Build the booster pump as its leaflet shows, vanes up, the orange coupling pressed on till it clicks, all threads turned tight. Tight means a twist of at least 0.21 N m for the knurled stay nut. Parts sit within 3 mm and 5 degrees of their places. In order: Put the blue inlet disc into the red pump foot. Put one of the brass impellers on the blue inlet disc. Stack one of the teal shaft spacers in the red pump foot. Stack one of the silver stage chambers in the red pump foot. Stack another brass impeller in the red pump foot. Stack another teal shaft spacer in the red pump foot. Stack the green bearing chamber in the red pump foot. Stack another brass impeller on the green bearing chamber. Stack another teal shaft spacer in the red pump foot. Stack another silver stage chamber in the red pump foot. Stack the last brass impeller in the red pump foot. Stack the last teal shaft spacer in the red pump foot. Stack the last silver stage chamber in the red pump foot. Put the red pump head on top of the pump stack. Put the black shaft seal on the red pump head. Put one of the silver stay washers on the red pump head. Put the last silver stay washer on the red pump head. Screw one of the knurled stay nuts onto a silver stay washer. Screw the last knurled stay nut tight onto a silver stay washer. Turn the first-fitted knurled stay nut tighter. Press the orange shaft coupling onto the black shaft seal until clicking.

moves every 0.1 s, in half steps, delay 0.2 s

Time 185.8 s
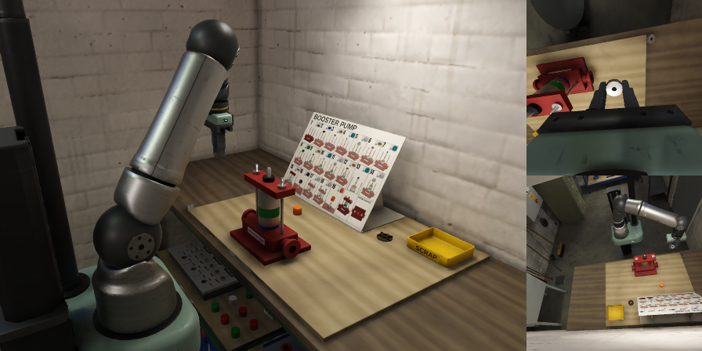C520 R469591537500600500441500581028e477510447

R567480426498474500500
R567490424498486500500
R566496422500494500500
R566498422
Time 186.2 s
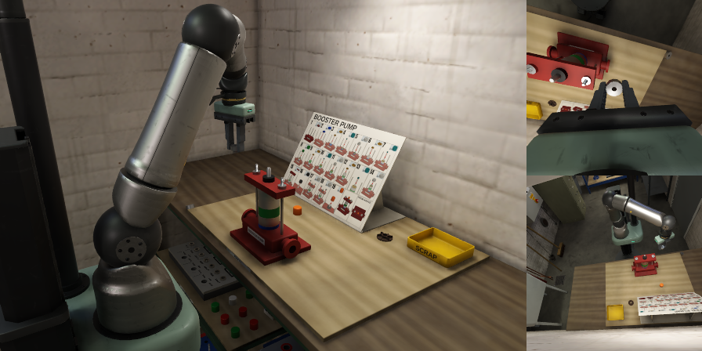C520 R483585521500600500421500561028e476504431

R569500424
R569500424
R565500424
R557506434e495496464
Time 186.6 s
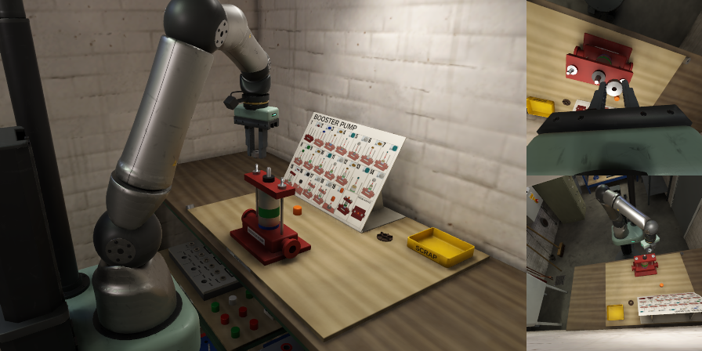C520 R498585503500600501420500560028e471501419

R547514448e521506463
R528522468e535514471
R510524488e537516481
R502518498e528512488
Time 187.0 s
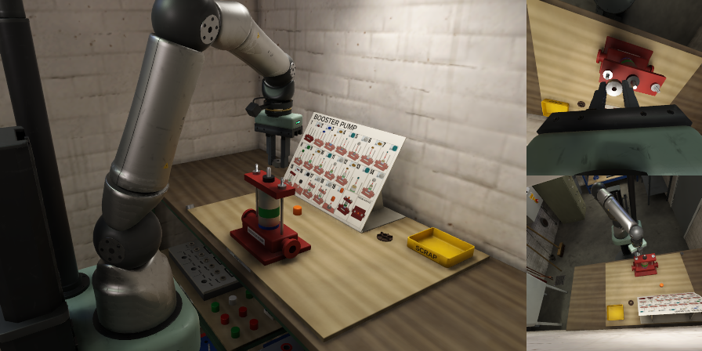C520 R510587490500600501420500560028e474501411

R502508500e521508492
R500502500e517508493
Re513508493
hold
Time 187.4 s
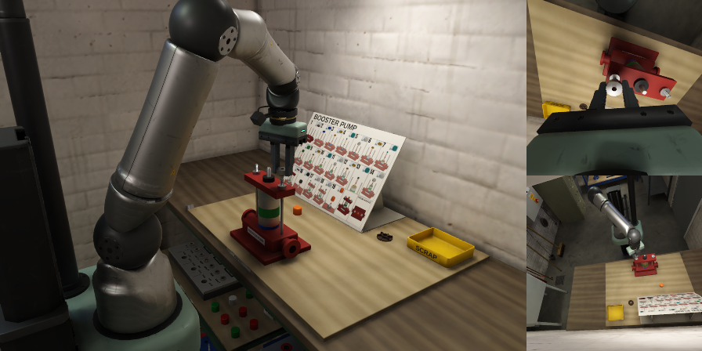C520 R511590489500600500420500560028e479504408

hold
hold
R500504500
R498506500
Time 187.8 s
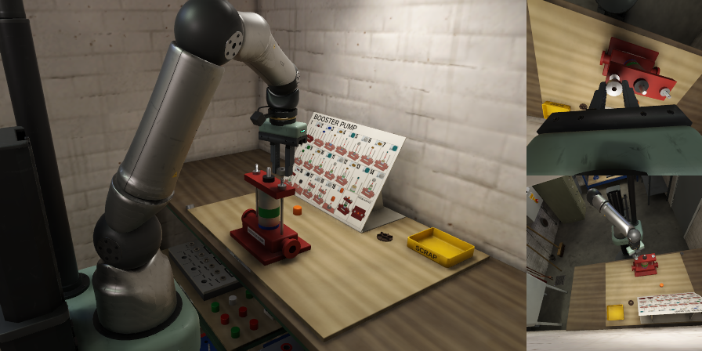C520 R511590489500600500420500560028e480504408

R498510500500498500500
R500514500500496500500
R500518500500496500500
R500518500500496500500
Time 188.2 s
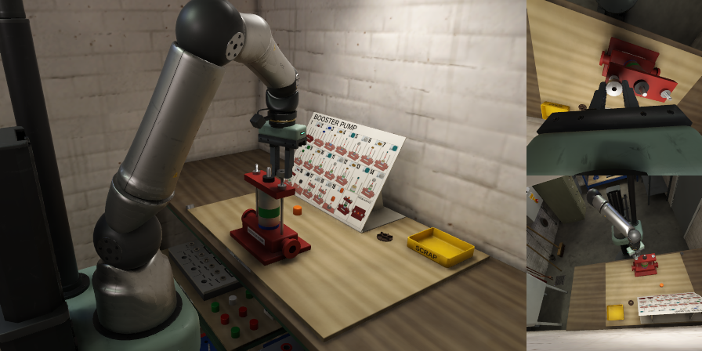C520 R510593489500600500419500559028e481505408

R500516500500496500500
R500514500500496500500
R500508500
hold
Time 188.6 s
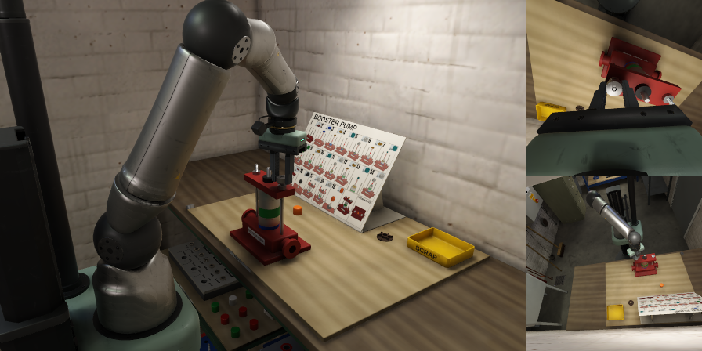C520 R510596489500600500418500557027e483506409

hold
R500504500500542500500
R500504500500588500500
R500504500500606500500
R500504500500610500500
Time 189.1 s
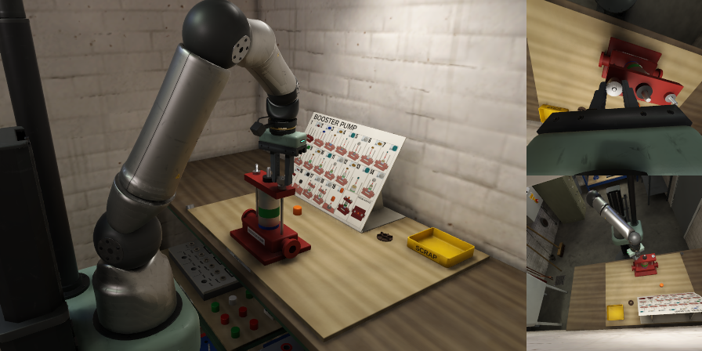C520 R510596489500600500433500574027e478503411

R500504500500610500500
R500504500500608500500
R500504500500608500500
R500504500500608500500
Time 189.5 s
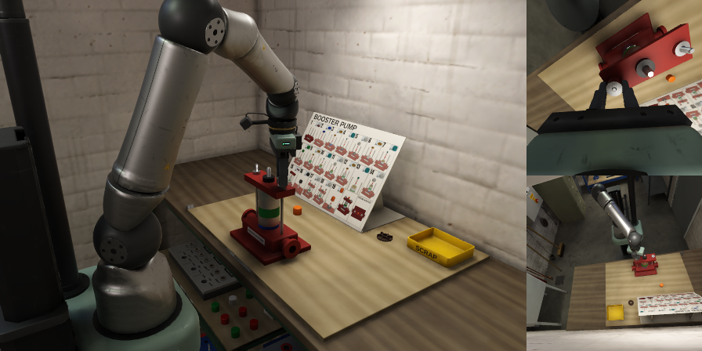C520 R510596489500600500509500600027e470500417

R500504500500610500500
R500504500500610500500
R500504500500608500500
R500504500500608500500
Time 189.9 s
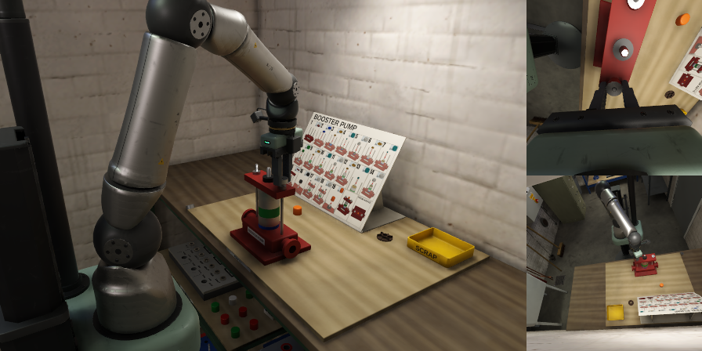C520 R510596489500600500579500561027e466499420

R500504500500608500500
R500504500500610500500
R500504500500610500500
R500504500500608500500
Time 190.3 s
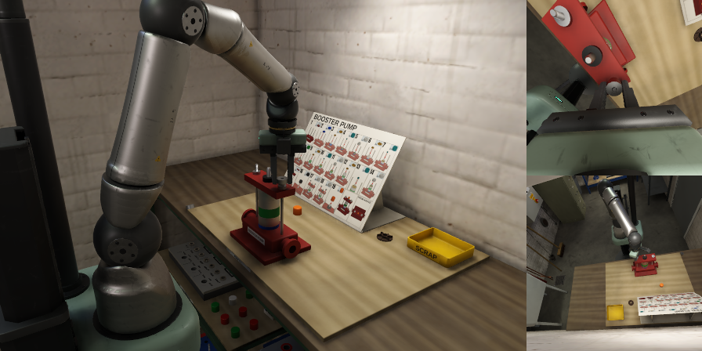C520 R510596489500600500599500483027e463499423

R500504500500608500500
R500504500502608500500
R500504500502608500500
R500504500500610500500e500500500
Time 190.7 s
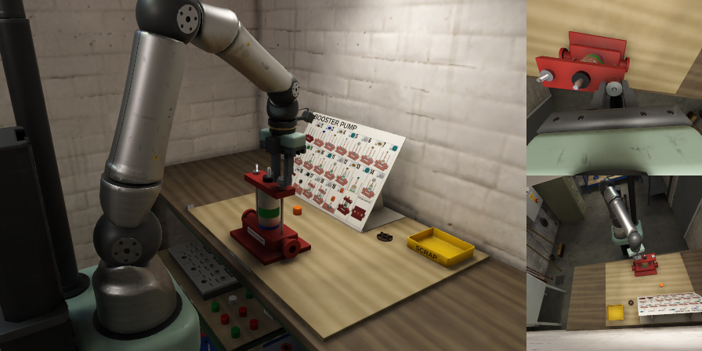C520 R511596489500600500555500416027e461498424

R500504500500610500500
R500504500500608500500
R500502500500608500500
R500502500500608500500
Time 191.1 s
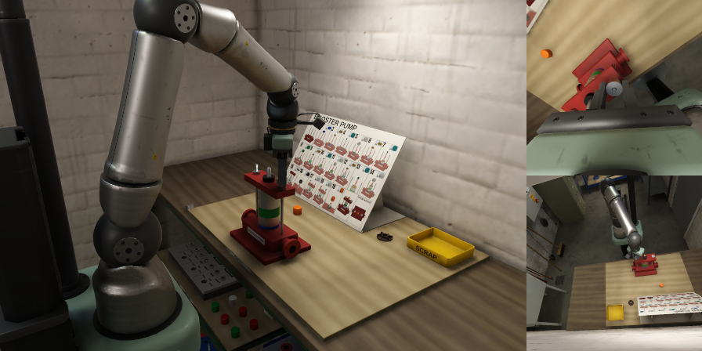C520 R511596489500600500475500403027e460498425

R500502500502608500500
R500502500502608500500
R500502500500608500500
R500502500500608500500
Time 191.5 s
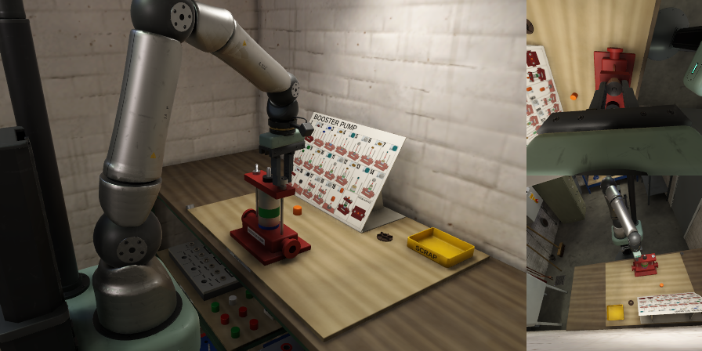C520 R510596489500600500412500453027e459498426

R500502500500608500500
R500502500500600500500
R500502500500562500500
hold
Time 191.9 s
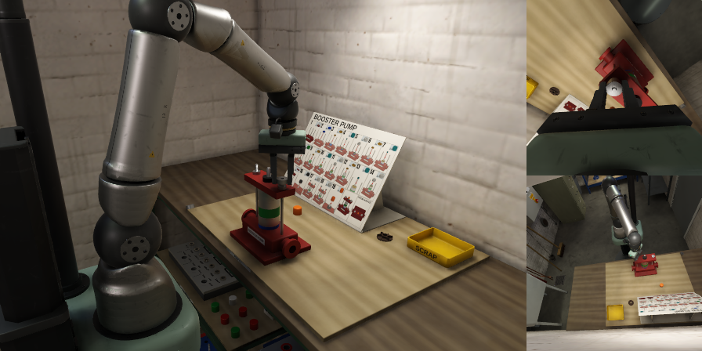C520 R510596489500600500405500532027e458498427

hold
R500502500500500500500
hold
R500502500500500500511
hold
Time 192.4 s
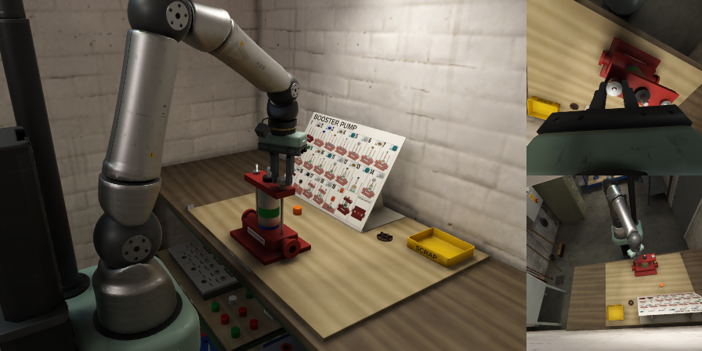C520 R510596489500600500413500549027e458498427

hold
hold
R500500500500490500500
R500500500500452500500
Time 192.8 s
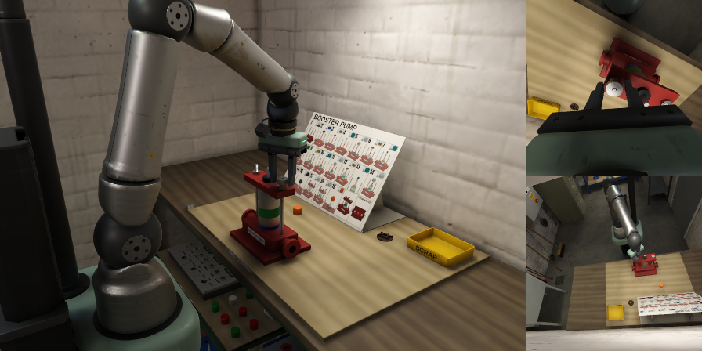C520 R510597489500600500413500549038e458498427

R500500500500414500500
R500500500500396500500
R500500500500392500500
R500500500500392500500
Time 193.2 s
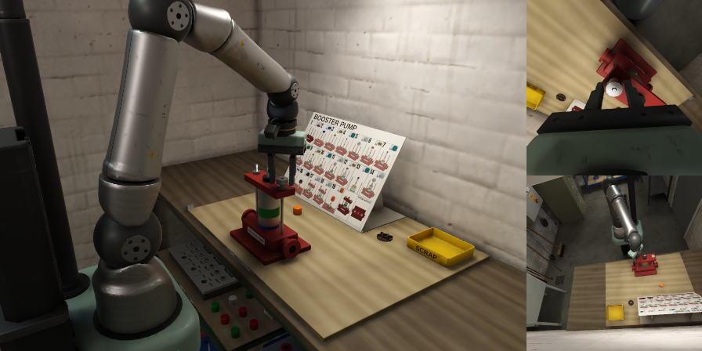C520 R510597489500600500400500506038e458498426

R500500500500392500500e511500492
R500500500500394500500
R502502500500394500500
R498500502500392500500
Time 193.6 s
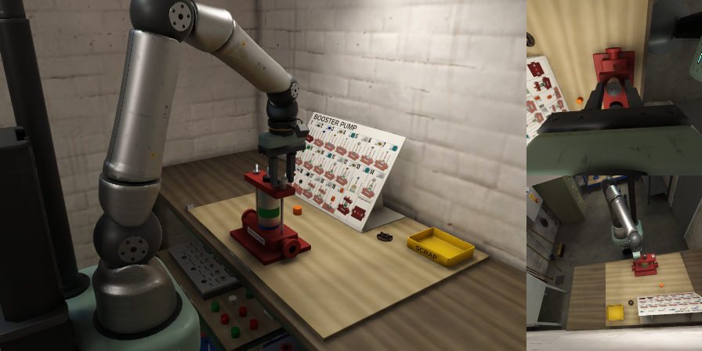C520 R510597489500600500429500430038e460498425

R500500500500392500500
R500500498500392500500
R500500500500392500500
R500500500500392500500
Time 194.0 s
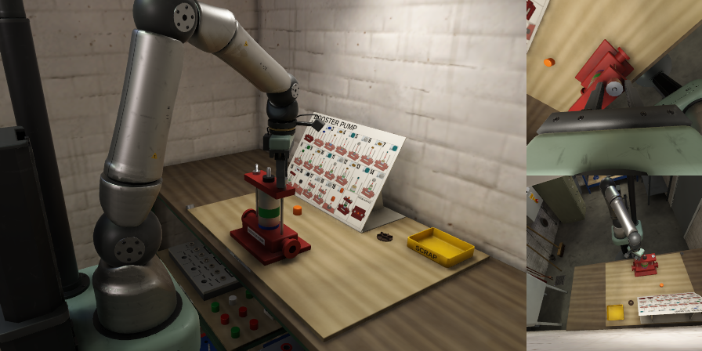C520 R510597489500600500503500400038e461498424

R500500500498394500500
R500500500498394500500
R500500500500392500500e514502489
R500500500500392500500
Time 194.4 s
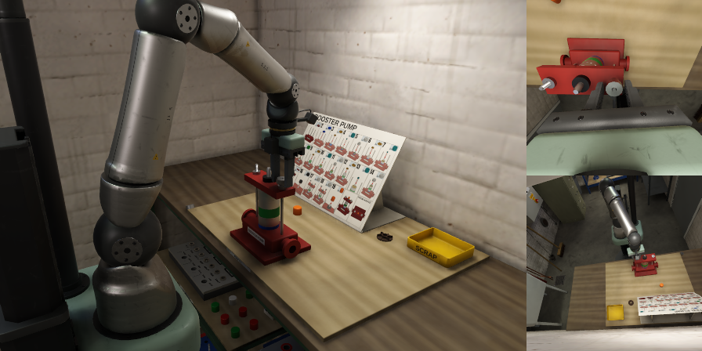C520 R510597489500600500576500435038e462498423

R502500500500392500500
R500500500500392500500
R500500500500394500500
R500500500500392500500
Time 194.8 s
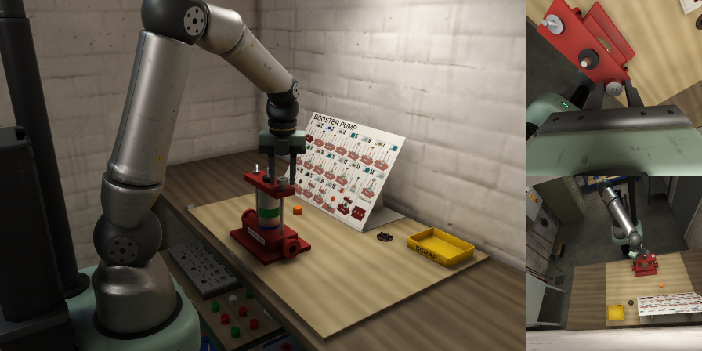C520 R511597489500600500599500513038e465499421

R500500500500392500500
R500500500500394500500e521506484
R500500500500392500500
R500500500500392500500
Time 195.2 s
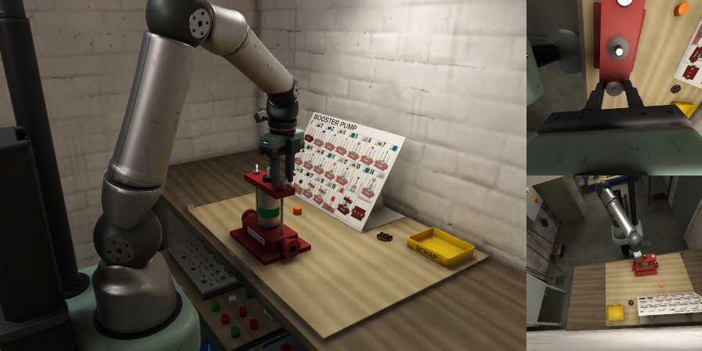C520 R510597489500600500558500582038e469500418

R500500500500394500500
R500502500500394500500
R500500500500392500500
R500500500500392500500e545520471
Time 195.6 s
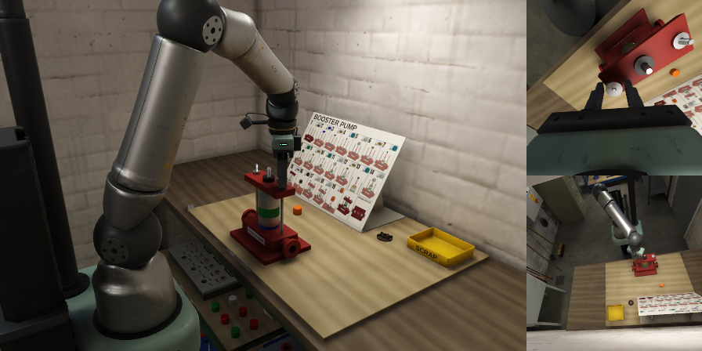C520 R511597489500600500479500598038e474502414

R500500500500400500500e557528467
R500500500500438500500
R500500500
hold
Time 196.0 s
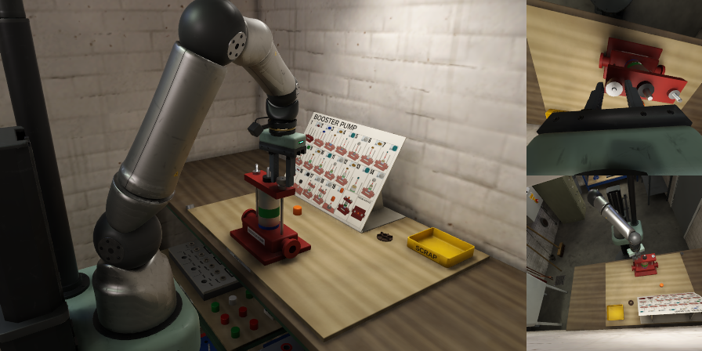C520 R511597489500600500417500556038e484506408

R500502500500500500462
R500500500
R500500500
hold
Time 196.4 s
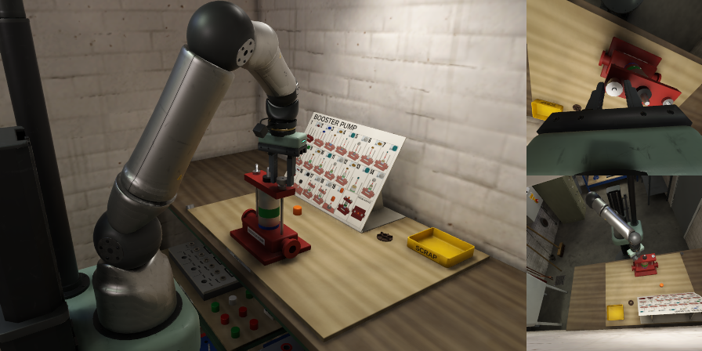C520 R511597489500600500415500553027e484506408

R500500500500508500500
R500500500500548500500
R500500500500588500500
R500500500500604500500
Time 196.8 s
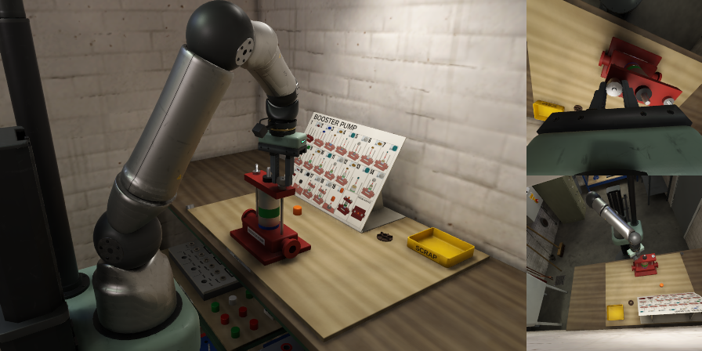C520 R511597489500600500424500565027e482505410

R500500500500608500500
R500500500500608500500
R500500500500608500500
R500500500500608500500
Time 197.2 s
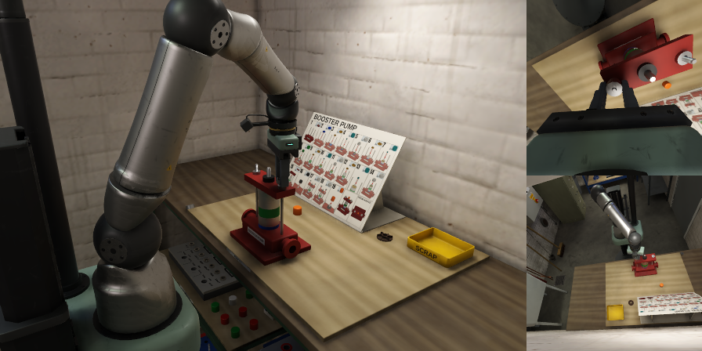C520 R511597489500600500496500600027e472501416

R500500500500606500500
R500500500500606500500
R500500500500608500500
R500500500500608500500
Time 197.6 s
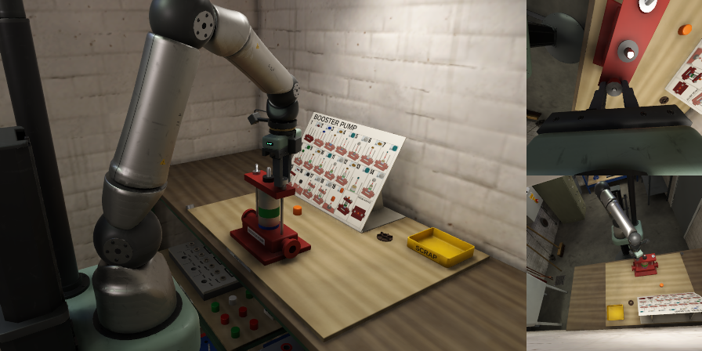C520 R510597489500600500571500570027e467499420

R500500500500608500500
R500500500500606500500
R500500500500606500500
R500500500500608500500
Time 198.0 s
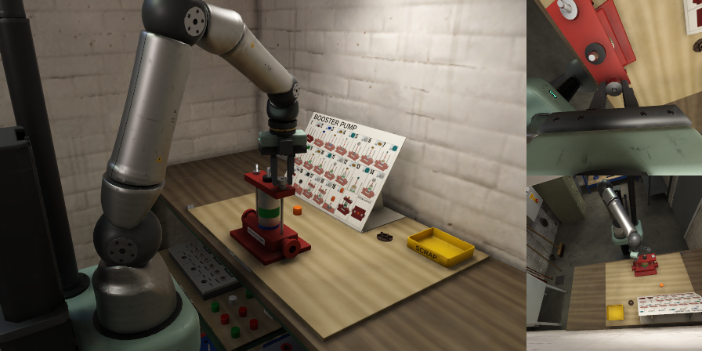C520 R510597489500600500600500495027e464499422

R500500500500608500500e496500503
R500500500500608500500
R500500500500608500500
R500500500500608500500
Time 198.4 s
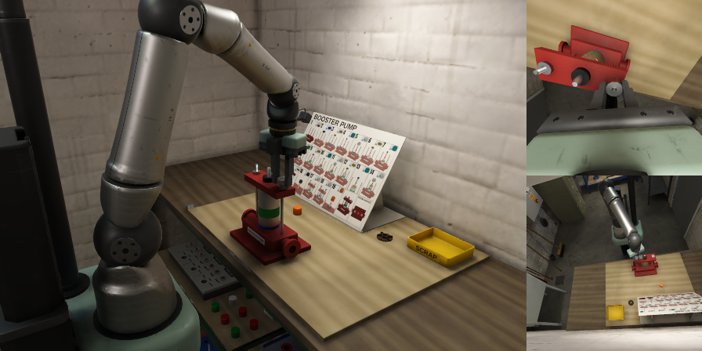C520 R510597489500600500563500423027e463498423

R500500500500608500500
R500500500500608500500
R500500500500608500500
R500500500500608500500
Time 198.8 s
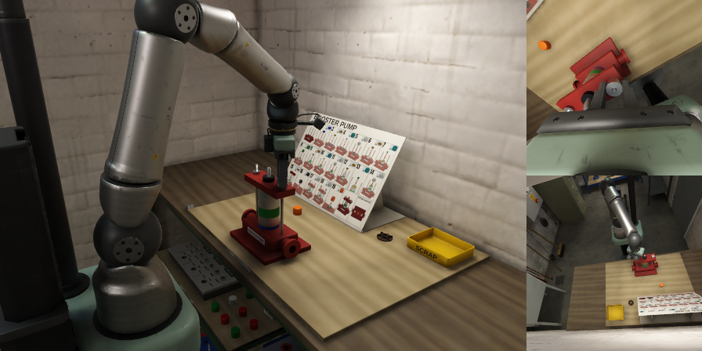C520 R510597489500600500486500401027e461498425

R500500500500606500500
R500500500500606500500
R500500500500608500500
R500500500500608500500
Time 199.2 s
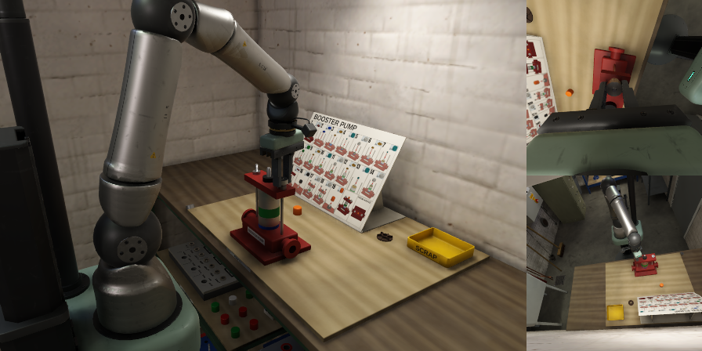C520 R510597489500600500417500443027e459498426

R500500500500608500500
R500500500500608500500
R500500500500600500500
R500500500500562500500
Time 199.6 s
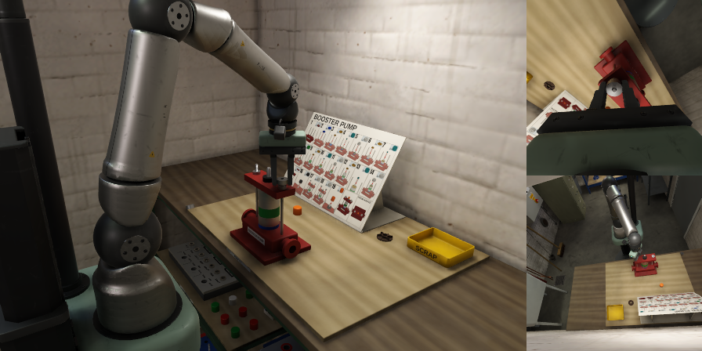C520 R510597489500600500403500523027e458498427

hold
hold
R500500500500500500500
R500500500500500500511
